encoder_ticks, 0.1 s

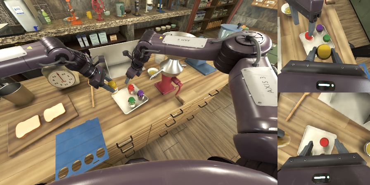R joints 104 21 -107 79 -56 12 98, 617 -11 148, 24 33 -91, 81 -58 0, 75. L joints 113 46 -114 99 -48 34 65, 521 90 185, 0 -58 -82, -100 -1 1, 49. Torso joints 779. Base. Camera 133 -8 585, 63 -8 -77, -12 -99 0
3234,2291,831,2947,1409,2190,3169,75,3336,2573,751,3178,1501,2431,2789,49,779,0,0,2048

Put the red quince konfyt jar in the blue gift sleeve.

3199,2291,823,2943,1433,2165,3159,75,3335,2573,751,3176,1501,2432,2789,39,779,0,0,2048
